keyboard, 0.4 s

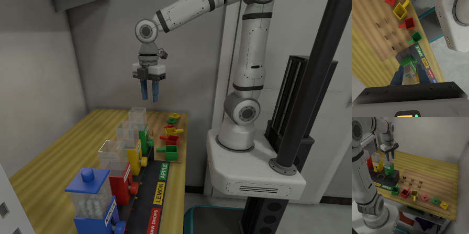R -91 231 641, 1 100 -1, 88 -1 -47, 35. Base. Camera 549, 1 43 90, 100 -2 0

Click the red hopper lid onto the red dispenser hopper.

> d21 f13 w94 e9
